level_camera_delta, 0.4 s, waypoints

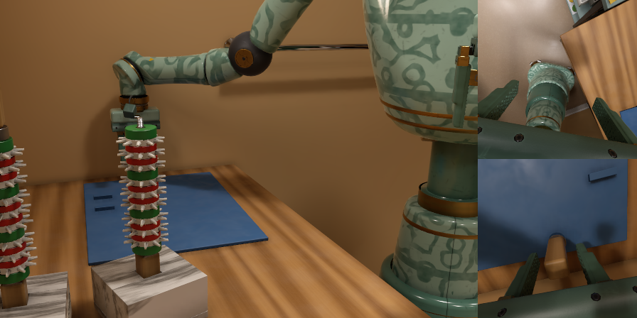R -246 324 1124, 0 100 1, -95 0 -31, 55. L 325 111 557, 0 100 0, -95 0 30, 110. Base. Camera 393, 0 28 96, 100 -1 0

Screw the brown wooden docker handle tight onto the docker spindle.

R500500500500500500445 L500500500 B500500500
